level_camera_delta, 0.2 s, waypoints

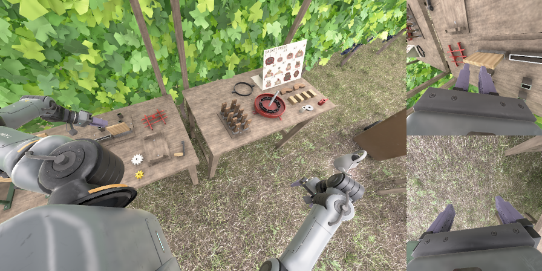R 465 680 76, 0 100 0, -54 0 84, 94. L -587 661 457, 56 79 26, -82 58 0, 24. Base. Head 57 60. Camera 824, 0 87 50, 100 0 0

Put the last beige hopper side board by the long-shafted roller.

R500500500 L501501501501507503500 B500500500 E500500
